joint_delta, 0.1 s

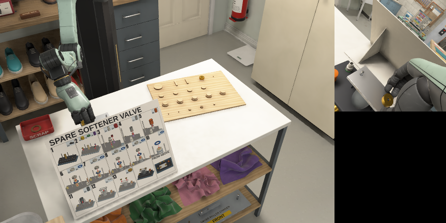R joints -17 32 93 20 -93 -29, 665 270 155, 1 -1 -100, 60 80 -1, 34, tips 19 30 149, 31 83 150, 8 83 150, -13 48 80. Torso joints 631. Base. Camera 1536 791 1042, -73 -16 -66, -20 98 -1

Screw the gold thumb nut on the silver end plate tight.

R527548409612453312499t500500500i500500500m500500500r500500500 B500500500
